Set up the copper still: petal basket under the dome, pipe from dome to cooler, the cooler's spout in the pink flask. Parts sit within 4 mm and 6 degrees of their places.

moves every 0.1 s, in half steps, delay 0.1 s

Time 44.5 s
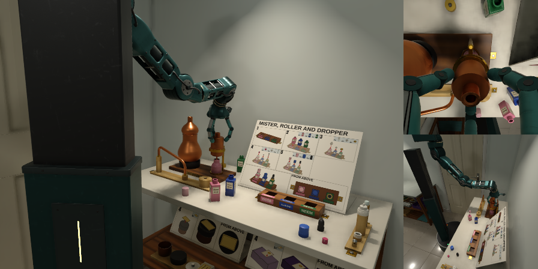C513 R517578571500600500538500408061t500461653i534519652m467519653e477520508

Ri502501500
R500492500
R500480498
R498474496
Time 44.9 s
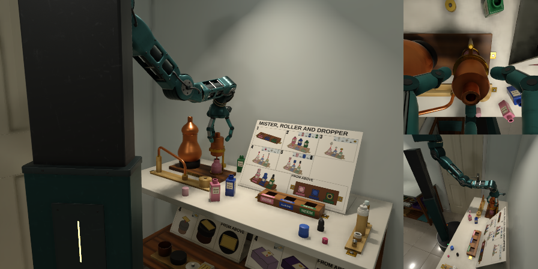C513 R517577571500600500538500408068t500458653i537521652m463521653e477520508

R493476493
R484476484500500502500
R473472473502500504500
R452478465505500506500
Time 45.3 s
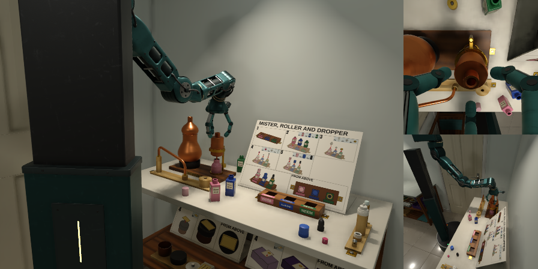C513 R514571569499600500538501408068t500458653i537521652m463521653e476522506

R430486461507500509500
R408502467509500513500
R395516479512500517500
R391530491512500521500
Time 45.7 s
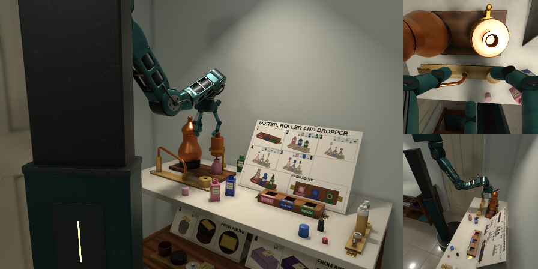C513 R498569562493599507538509408068t500458653i537521652m463521653e467532497

R391540499514500521500
R400544504512500517500
R410546507509500511500
R434542507505500508500
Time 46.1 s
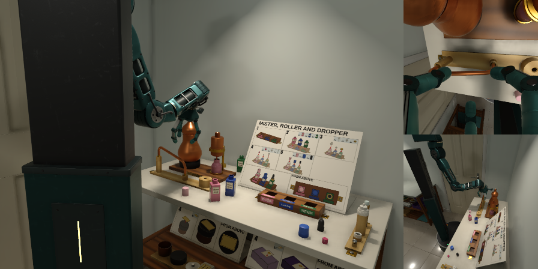C513 R476577562480597516536522409068t500458653i537521652m463521653e454541488

R464536506
R486522503
R496510500
hold
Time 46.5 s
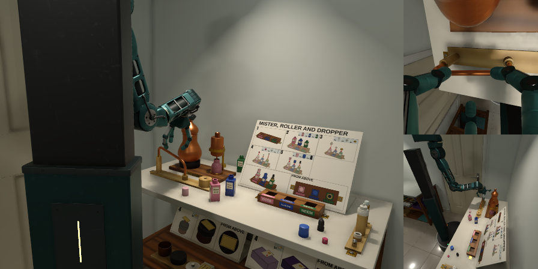C513 R468584563478596517535524410068t500458653i537521652m463521653e449543484

hold
R500502500
R498510502
R494522505
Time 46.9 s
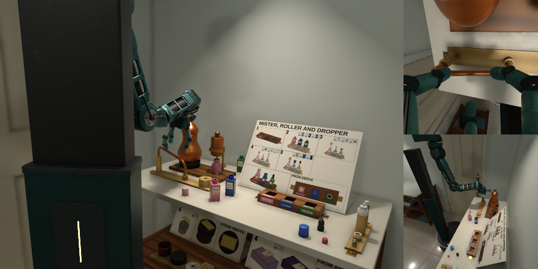C513 R468584563478596517535524410068t500458653i537521652m463521653e449543484

R493536507
R491542507
R491536507
R494524505
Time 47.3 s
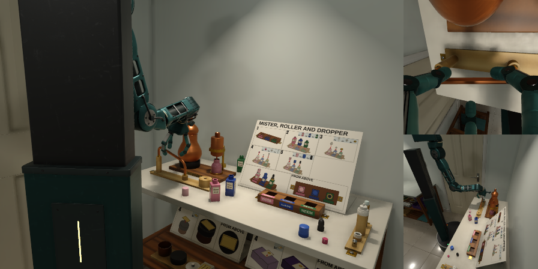C513 R467591564477596517535524410068t500458653i537521652m463521653e449543484

hold
R500502500
hold
hold
Rt500519500i488493501m512493501
